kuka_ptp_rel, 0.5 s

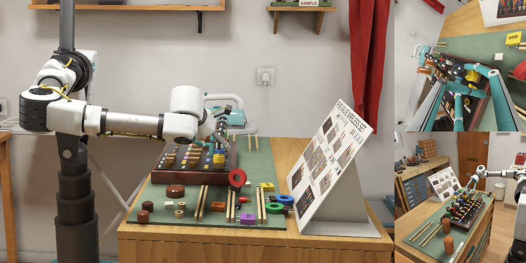R joints 60 81 -62 90 -40 66 -81, 549 -297 137, 25 80 -55, -16 -53 -84, 53, tips 0 53 155, 21 6 205, -22 6 205. Torso joints 312. Base. Camera 619 -1799 527, -9 97 -23, 100 9 1

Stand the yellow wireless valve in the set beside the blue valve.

PTP_REL {A1 -0.36, A2 -0.03, A3 -0.06, A4 -0.06, A5 0.10, A6 -0.20, A7 -0.37}
GRIP(37.1)
